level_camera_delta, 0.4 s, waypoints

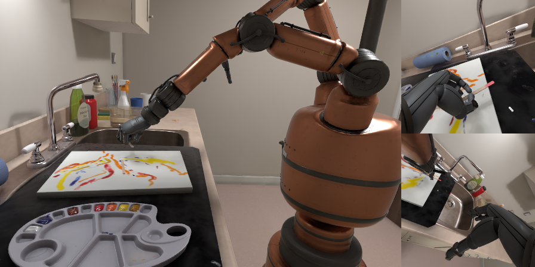R 63 55 963, 0 100 0, -96 0 28, 81, tips 13 -10 103, 18 89 104, 3 90 105, -11 90 102. L -221 267 799, -22 91 35, 84 0 54, 0, tips 15 -29 90, 16 -44 92, 6 -37 56, -8 -35 50. Camera 334, 2 26 96, 100 -6 0

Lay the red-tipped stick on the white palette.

R500500500 L525500357500502500500t500497499i500503499m500500500r500500500
